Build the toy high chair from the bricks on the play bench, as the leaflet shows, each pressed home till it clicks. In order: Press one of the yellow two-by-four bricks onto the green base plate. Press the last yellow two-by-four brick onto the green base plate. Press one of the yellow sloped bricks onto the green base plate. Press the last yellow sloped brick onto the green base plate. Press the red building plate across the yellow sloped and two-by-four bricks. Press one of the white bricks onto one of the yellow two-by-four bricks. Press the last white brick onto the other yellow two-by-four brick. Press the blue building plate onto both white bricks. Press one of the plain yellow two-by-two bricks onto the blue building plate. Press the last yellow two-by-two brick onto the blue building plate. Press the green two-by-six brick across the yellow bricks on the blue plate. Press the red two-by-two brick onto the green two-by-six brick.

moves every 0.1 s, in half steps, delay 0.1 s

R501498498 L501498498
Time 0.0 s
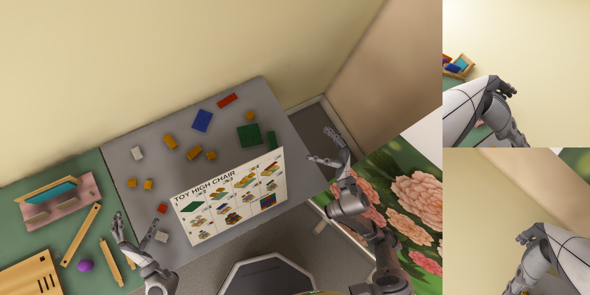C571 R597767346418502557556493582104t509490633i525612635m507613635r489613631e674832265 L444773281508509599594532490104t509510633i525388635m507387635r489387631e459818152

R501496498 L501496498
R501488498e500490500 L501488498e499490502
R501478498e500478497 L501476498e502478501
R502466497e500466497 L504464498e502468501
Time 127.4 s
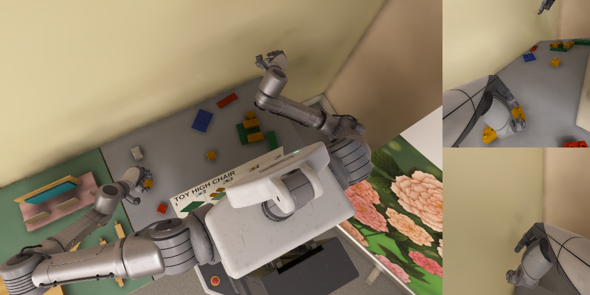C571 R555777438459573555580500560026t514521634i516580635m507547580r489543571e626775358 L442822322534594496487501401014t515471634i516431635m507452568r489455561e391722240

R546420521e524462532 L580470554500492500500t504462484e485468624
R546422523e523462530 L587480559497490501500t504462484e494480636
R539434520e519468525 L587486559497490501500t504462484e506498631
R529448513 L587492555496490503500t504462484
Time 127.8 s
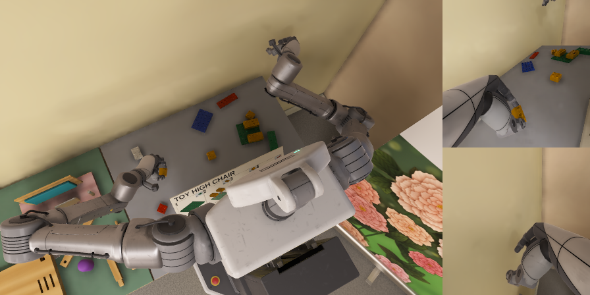C571 R564761443459573554580501560026t514521634i516580635m507547580r489543571e631768363 L458817334534594497493500400014t515471634i516431635m507452568r489454561e388716261

R518466505 L587494555498488504500t504462484
L588494556499488502500t504462484e536532610
R503496499 L590496557499488502500t504462484e544532609
L589496558499488502500t504462484e552532607
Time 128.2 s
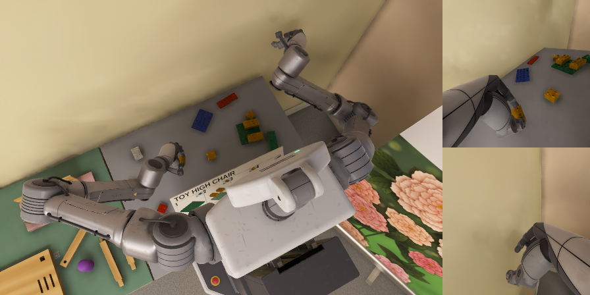C571 R566756444459573555580501560026t514521634i516580635m507547580r489543571e633764366 L476816346534594499502498400014t515471634i516431635m507452568r489454561e393721285

L589496558499486502500t504462484e559534601
L589494558499486502500t504462484e563532597
L588494557499486502500t504462484e569530590
L588496557499486502500t504462484e575526587
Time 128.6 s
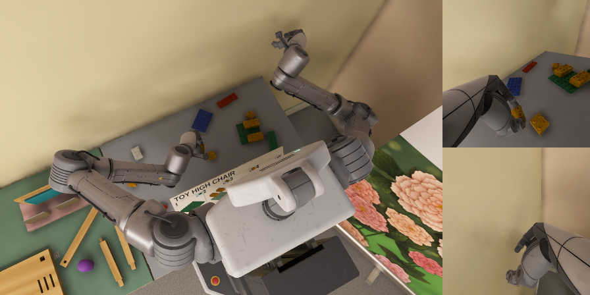C571 R567756444459573555580500560026t514521634i516580635m507547580r489543571e633764366 L495816359533595500511496401014t515471634i516431635m507452568r489454561e405727307

L588496557500488500500t503462484e579524580
L586496556500488500500t503462484e580522572
L586496556499488502500t503462484e585520567
L588500557499488502500t503462484e588522560
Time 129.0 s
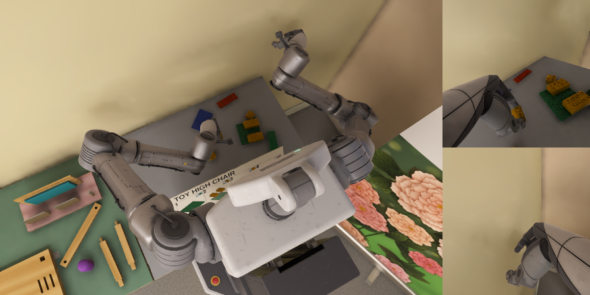C571 R567756444459573555580500560026t514521634i516580635m507547580r489543571e633764366 L513815372532595502521495402014t515471634i516431635m507452568r489454561e421732324

L584504556500490500500t503462484e588522551
L578506550502492501500t503462484e582520541
L559512539502494501500t503462484e566518529
L534520522t503462484
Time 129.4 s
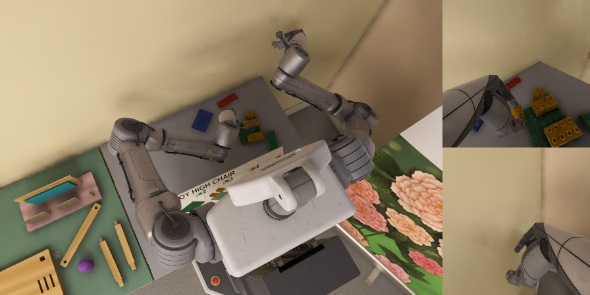C571 R567756444459573555580501560026t514521634i516580635m507547580r489543571e633764366 L531817383531595503527494404014t515471634i516431635m507452568r489454561e439737335

L513520509t503462484
L504512502t503462484
L500506500t503462484
Lt503462484
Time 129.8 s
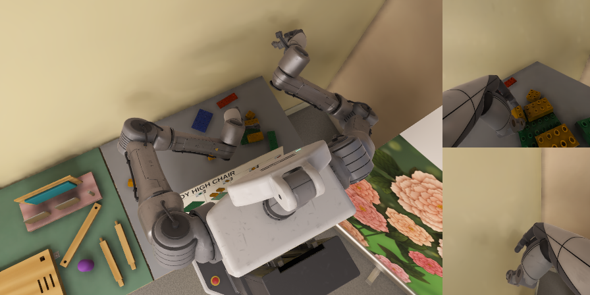C571 R567756444459573555580500560026t514521634i516580635m507547580r489543571e633764366 L534821386531595504528495404014t515471634i516431635m507452568r489454561e445740337

Lt503462484
Lt503462484
Lt503462484
Lt503462484
Lt503462484
Lt503462484
Lt503462484
Lt502462484
Lt502462484
R498496495 L497498496t502462484
Lt502462484
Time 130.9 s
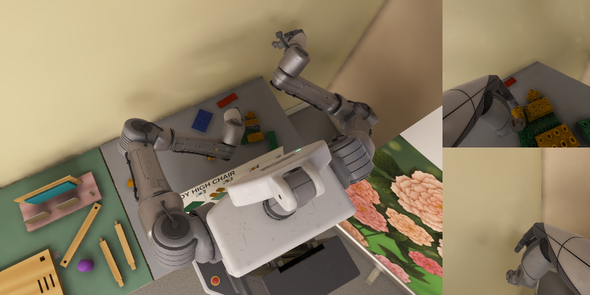C571 R567756444459573555580501560026t514521634i516580635m507547580r489543571e633764366 L534821386531595504528495404014t515471634i516431635m507452568r489454561e446740336

L497498496t502462484
Lt502462484
Lt502462484
Lt502462484
L502504496508504497500t502462484
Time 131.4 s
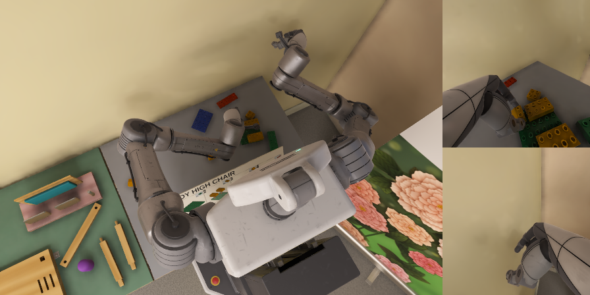C571 R567756444459573555580501560026t514521634i516580635m507547580r489543571e633764366 L534821386531595504528495404014t515471634i516431635m507452568r489454561e445740336

L504508497513508496500t502462484
L504508497t502462484
L503506499t502462484
L503504499t502462484
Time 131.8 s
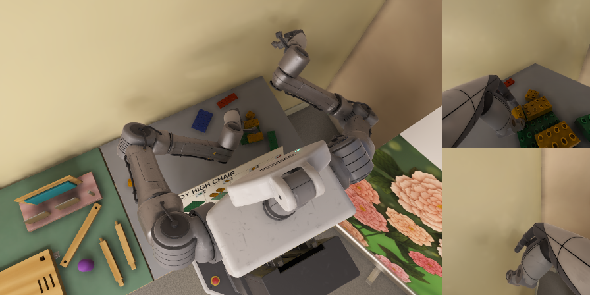C571 R567756444459573555580501560026t514521634i516580635m507547580r489543571e633764366 L534823386533594508524500403014t515471634i516431635m507452568r489454561e445743334

L500504500t502462484
L498504499t502462484
L499506497t502461484
L499510497t502462484
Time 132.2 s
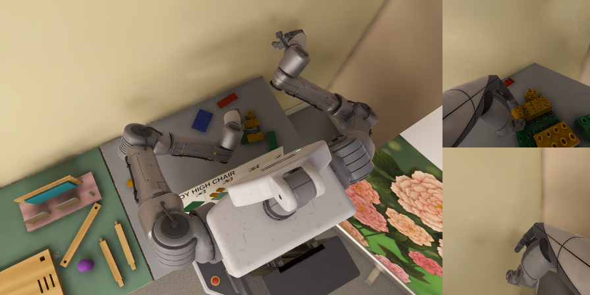C571 R567756444459573555580501560026t514521634i516580635m507547580r489543571e633764366 L535824386533594508524500403014t515471634i516431635m507452568r489454561e445744334

L499516497t502462484e504504500
L499522497t502462484
L499526497t504462484
Lt504462484
